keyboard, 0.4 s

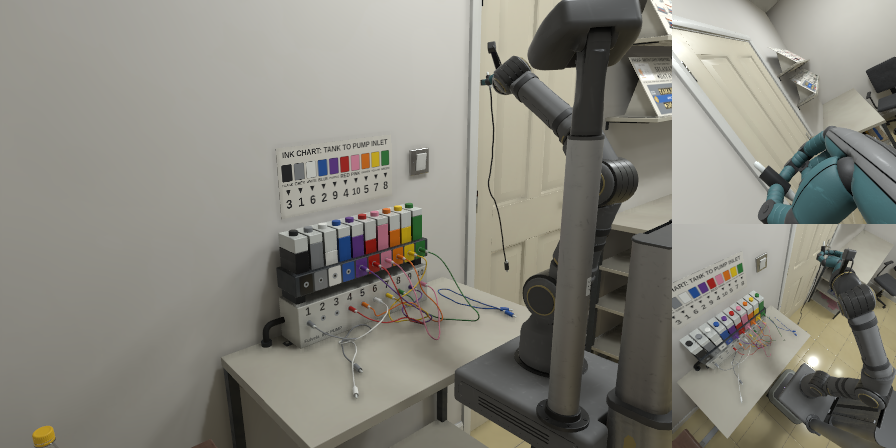R 397 9 1342, -44 16 88, 89 0 45, 1, tips 17 29 90, 15 47 92, 5 38 53. Base. Camera 696, -1 26 96, 100 5 0

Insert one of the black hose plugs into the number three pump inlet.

> a56 f58 s45 k4 q6 l3 x1 thumb 0 1 -1 index 0 -1 -1
